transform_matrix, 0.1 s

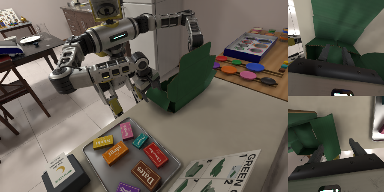R 422 -55 128, 1 26 -97, -3 -96 -26, 82. L 433 273 85, 2 0 -100, 100 -3 2, 39. Base. Camera 864 -435 604, -62 45 -64, 65 75 -10
right matrix: 0.999 -0.031 0.008 0.422 -0.032 -0.965 0.262 -0.055 0.000 -0.262 -0.965 0.128; gripper: 0.082
left matrix: 0.026 1.000 0.016 0.433 1.000 -0.026 0.000 0.273 0.001 0.016 -1.000 0.085; gripper: 0.039
base: 0.000 0.000 0.000

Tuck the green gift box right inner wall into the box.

right matrix: 0.999 -0.030 0.010 0.423 -0.032 -0.969 0.243 -0.025 0.002 -0.244 -0.970 0.126; gripper: 0.090
left matrix: 0.026 1.000 -0.001 0.430 1.000 -0.026 0.001 0.274 0.001 -0.001 -1.000 0.077; gripper: 0.040
